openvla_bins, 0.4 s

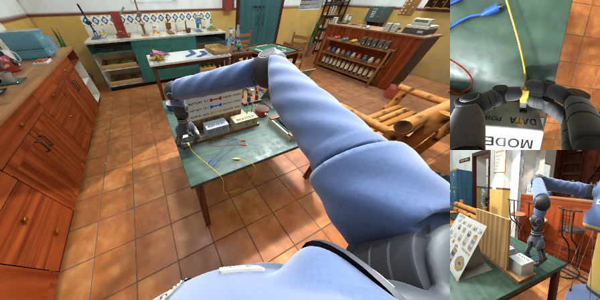R -226 -26 950, 1 72 69, -88 33 -33, 6, tips 0 -16 158, 15 11 159, -15 14 160. Base. Camera 710, 0 -69 -72

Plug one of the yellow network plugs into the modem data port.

126 126 130 128 128 128 0 128 128 128 128 128 128 128 128 128 128 128 128
